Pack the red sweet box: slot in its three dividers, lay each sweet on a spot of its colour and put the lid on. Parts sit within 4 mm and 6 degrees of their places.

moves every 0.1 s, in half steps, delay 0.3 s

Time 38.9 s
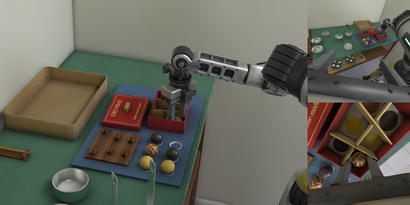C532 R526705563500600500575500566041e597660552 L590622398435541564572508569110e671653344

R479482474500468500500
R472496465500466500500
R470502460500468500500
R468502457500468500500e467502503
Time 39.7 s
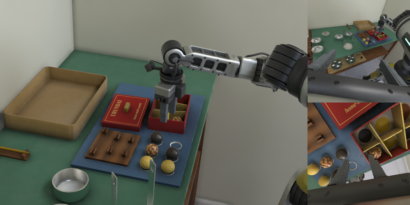C532 R517698550500600501542499591048e587657556 L590622398435541564572508569110e671653344

R477512469499476502500
R484520480499484502500
R493514491
hold
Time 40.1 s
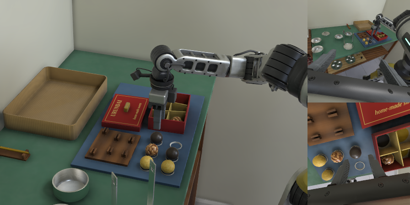C532 R510699542500600500520500598048e580656557 L590622398435541564572508569110e671653344

hold
R502518501500500500500
R501536503
R501542503
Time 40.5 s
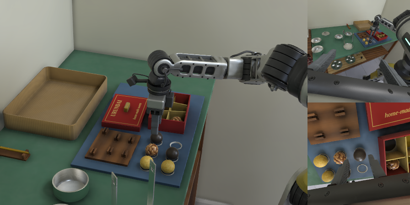C532 R509701541500600500517500599048e579656557 L590622398435541564572508569110e671653344

R499538502
R500524500
R500512500
hold
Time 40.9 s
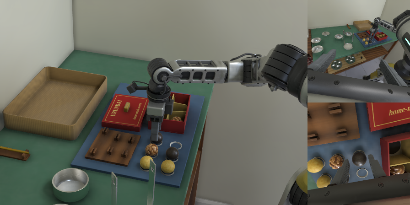C532 R510709541500600500517500599048e580658556 L590622398435541564572508569110e671653344

R500502500
R500500500500500500488
hold
hold
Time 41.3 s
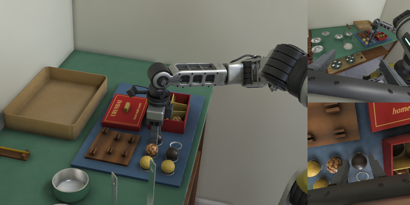C532 R509711541500600500517500599048e580658556 L590622398435541564572508569110e671653344

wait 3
R500486500
R500470500
R500456500
R501448503500498500500
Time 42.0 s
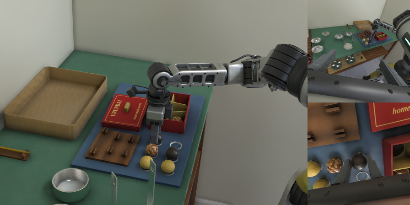C532 R510711541500600500517500599038e580658556 L590622398435541564572508569110e671653344

R507446515500486500500
R515452535500474500500
R526472560500470500500
R536494580500468500500e545490503
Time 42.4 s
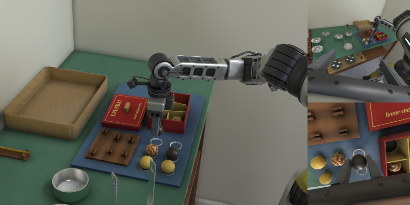C532 R510700542500600500514500599038e580655558 L590622398435541564572508569110e671653344

R539502590500468500500e542508494
R539504590500468500500e538502494
R537504589500468500500e531500496
R539502590502466501500e523502495
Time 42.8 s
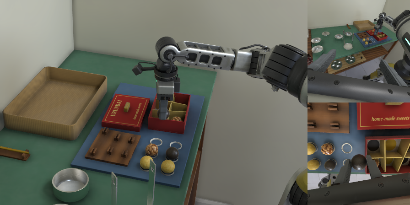C532 R516695556500600500491500600038e589653558 L590622398435541564572508569110e671653344

R539502590503466499500e517504495
R537504587503468499500e510502497
R529508567500476500500e506498500
R520512545500482500500
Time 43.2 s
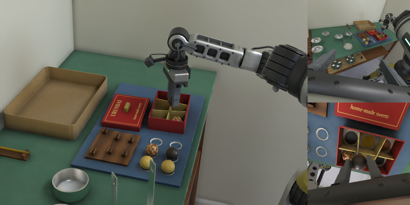C532 R525696576500600500467500594038e594653557 L590622398435541564572508569110e671653344

R509508522
hold
hold
R498508499
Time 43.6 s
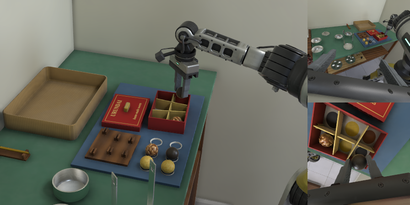C532 R531698589500600500452500588038e595652557 L590622398435541564572508569110e671653344

R498520499e495520490
R498528499e491532484
R500534500e496526486
R502538501e499518491
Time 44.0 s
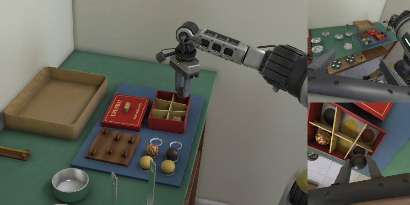C532 R531699590500600500451500587038e595654557 L590622398435541564572508569110e671653344

R502538501e499514491
R500526500
R500514500500500500503
hold
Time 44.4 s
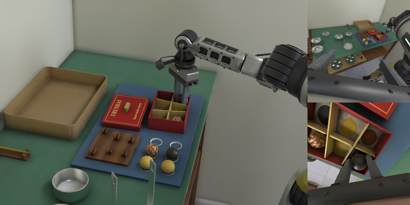C532 R531707590500600500451500587038e594658554 L590622398435541564572508569110e671653344

hold
hold
R500486500
R500472500
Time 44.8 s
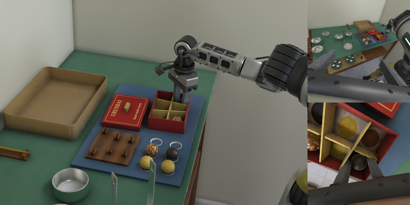C532 R531710590500600500451500587041e593659554 L590622398435541564572508569110e671653344

R498462499
R498456495
R490460469
R479468440500500500507e499510496
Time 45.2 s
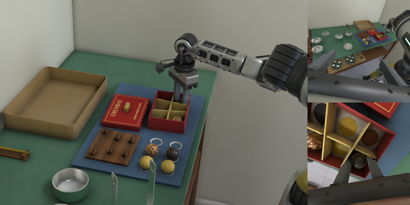C532 R531706590500600500451500587041e594657555 L590622398435541564572508569110e671653344

R472482416e493522489
R468496404e488524487
R467502401e483522488
R467502401500498500500e476522490
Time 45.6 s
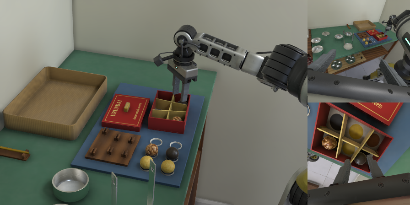C532 R528698580500600501452499587048e593658554 L590622398435541564572508569110e671653344

R467500401e473508499
R465500401e468496508
R465500401e460498505
R465500401e452490509
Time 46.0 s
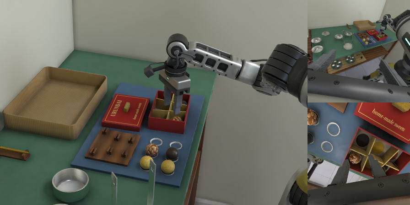C532 R520698558500600501451499587048e589662553 L590622398435541564572508569110e671653344

R467500400e445488506
R468502402e437484505
R467500401e427478504
R468502404
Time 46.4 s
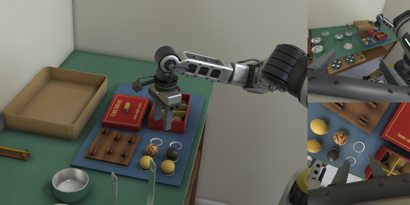C532 R512698536500600501451499587048e578660554 L590622398435541564572508569110e671653344

R475510426
R483518452
R491514478
hold
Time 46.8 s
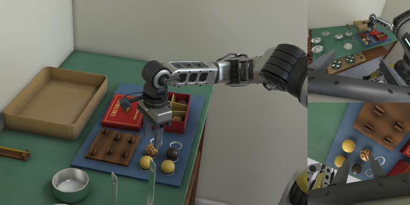C532 R506698517500600501451499587048e565657555 L590622398435541564572508569110e671653344

hold
hold
hold
R500520500
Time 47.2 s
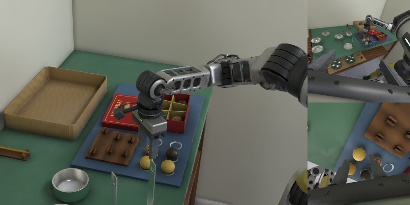C532 R503701511500600501451499587048e560657553 L590622398435541564572508569110e671653344

R500538500
R502542501
R502536501
R500524500
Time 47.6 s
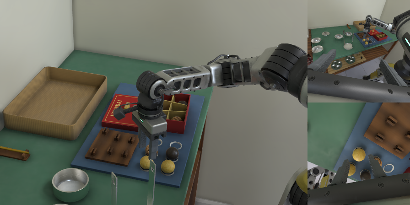C532 R503704511500600501451499587048e561658553 L590622398435541564572508569110e671653344

R498512499
R500506500
R502502501498500499500
hold
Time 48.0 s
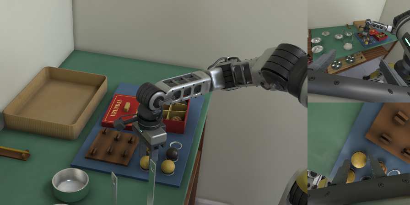C532 R503711511500600501451499587048e562659552 L590622398435541564572508569110e671653344

R500500500500500500488
hold
hold
hold
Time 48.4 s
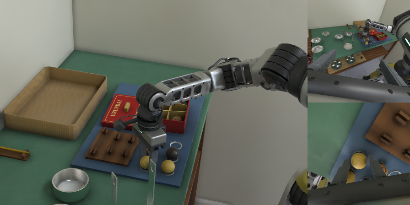C532 R503711511500600500451500587048e562659553 L590622398435541564572508569110e671653344

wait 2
R500484500
R500468500
R500456500
R501448504
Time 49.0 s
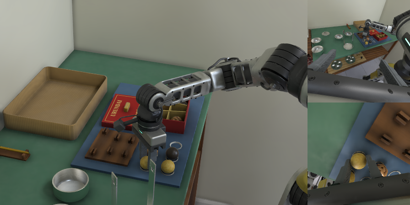C532 R503711511500600500451500587037e562659553 L590622398435541564572508569110e671653344

R504448525
R508454549e522484516
R512472574500502500500e542486519
R514492594
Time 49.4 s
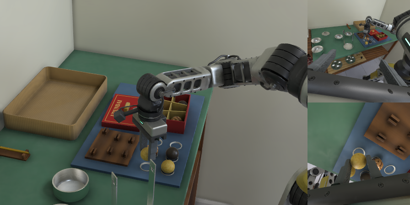C532 R503700512500600500451500587037e562657554 L590622398435541564572508569110e671653344

R514502600500504500500
R516504601
R516502601
R515502603503502499500
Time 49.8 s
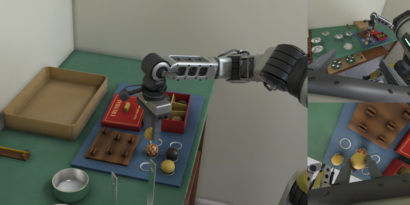C532 R506695530500600500452500588037e573655557 L590622398435541564572508569110e671653344

R515502603
R516502601500504500500
R516502601
R515504596502502501500e508498501
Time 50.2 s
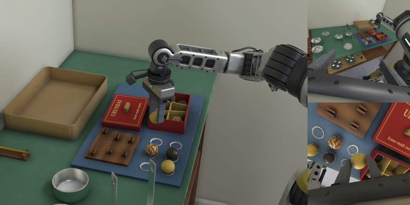C532 R510696549500600500453500588037e580653558 L590622398435541564572508569110e671653344

R512508576e501504498
R508512551
R503508527
hold
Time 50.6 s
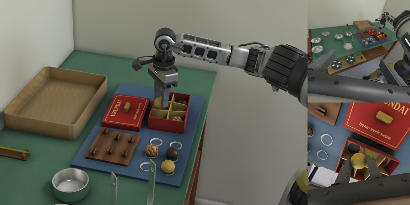C532 R514697574500600500455500590037e584651559 L590622398435541564572508569110e671653344

hold
hold
R500500500500502500500
hold
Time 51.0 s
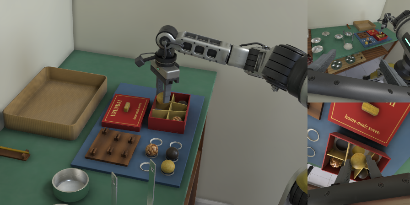C532 R515698579500600500455500589037e584651559 L590622398435541564572508569110e671653344

hold
R500510500
R501520498
R500528500
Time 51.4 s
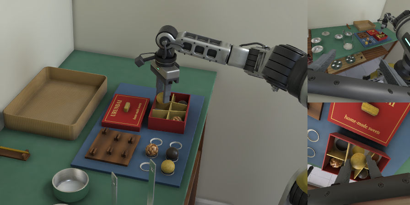C532 R515698579500600500456500590037e584651559 L590622398435541564572508569110e671653344

R500534500
R500538500e496526486
R500538500e494536481
R500528500e496524486
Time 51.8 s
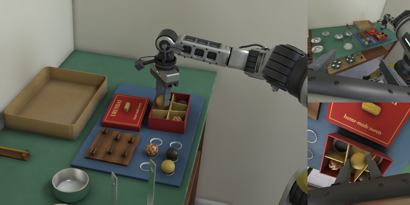C532 R515703579500600500456500590037e584653559 L590622398435541564572508569110e671653344

R500514500500500500503e498510495
hold
hold
hold
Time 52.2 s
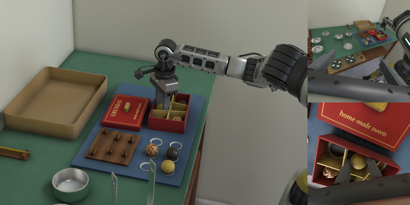C532 R515710579500600500456500590038e583658556 L590622398435541564572508569110e671653344

R500488500
R500472500
R500460500
R500456500500502500500
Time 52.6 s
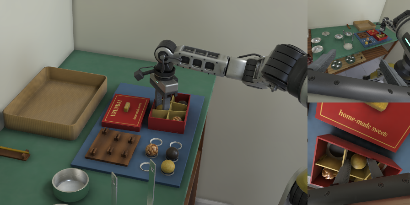C532 R515709579500600500456500590040e583658556 L590622398435541564572508569110e671653344

R498470499499514508500
R496486499497526514500
R494494500497530516500
R494496500498530518500
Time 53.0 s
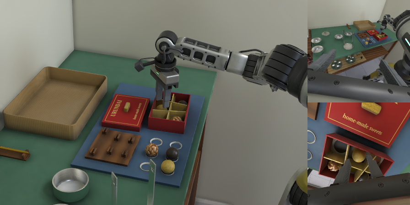C532 R514701579497600500460499592040e584656557 L590622398435541564572508569110e671653344

R494498500498530518500
R494498500497530516540e514528479
R493498502497530516540
R493500502498530518540
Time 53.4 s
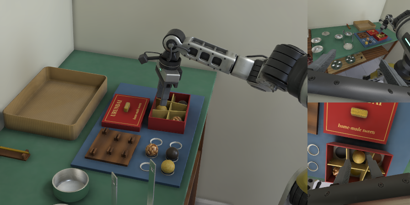C532 R514700579486599500480497598040e587659555 L590622398435541564572508569110e671653344

R493500502498530518521
R494502500497528516500
R494510500499522510500
R496518501500512506500
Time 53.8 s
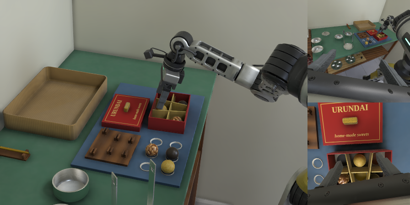C532 R512700579471596503506499600097e591666549 L590622398435541564572508569110e671653344

R497528501
R500528500
R500518500500500500500
hold
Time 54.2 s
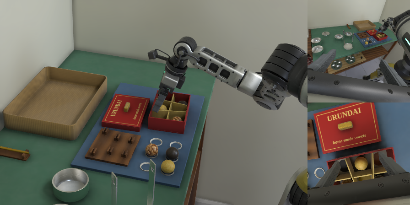C532 R511703579466594506517500598097e592670546 L590622398435541564572508569110e671653344

hold
R500500500500500500471
hold
hold
hold
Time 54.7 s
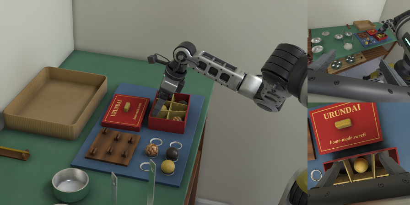C532 R511706579466594506517500598097e593670545 L590622398435541564572508569110e671653344

R500500500500500500492
hold
R500500500500500500495
hold
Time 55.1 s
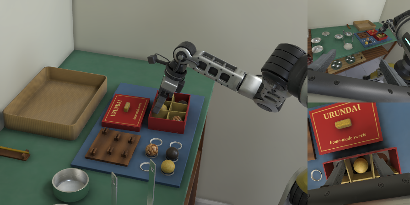C532 R511706579466594506518500598060e593670545 L590622398435541564572508569110e671653344

R500500500500500500496
hold
hold
hold
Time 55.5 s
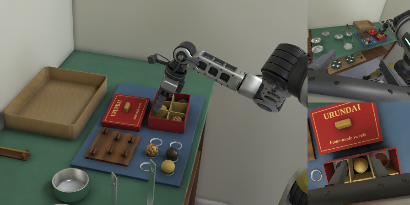C532 R511706579466594506518500598051e593670545 L590622398435541564572508569110e671653344

R500496500
R500482500
R502468494501498498500
R507464468501492492500e498494506
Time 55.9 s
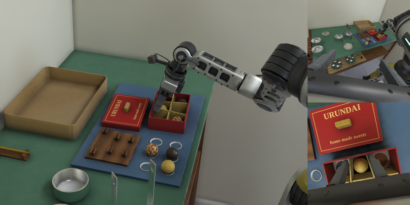C532 R511706579466594506518500598051e593670545 L590622398435541564572508569110e671653344

R513470439500486487500
R516484417500484483500
R520496405500484483500
R522502400500484483500
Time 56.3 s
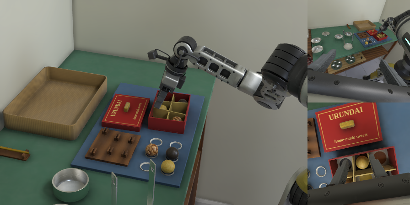C532 R512699574470595505513499599051e593669547 L590622398435541564572508569110e671653344

R522502400498484482500e498494506
R520502399498484482500e492484516
R520502399500482483500e484486516
R520500399500482483500e473478522
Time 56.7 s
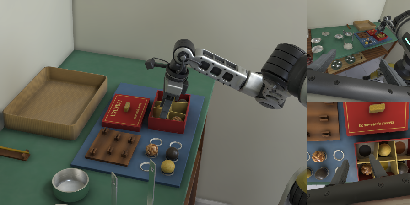C532 R516698553482598502501498600051e594668547 L590622398435541564572508569110e671653344

R521502404500484483500e465478522
R517512426498488487500e469482517
R510518453499492491500e478482515
R504514476e488486511
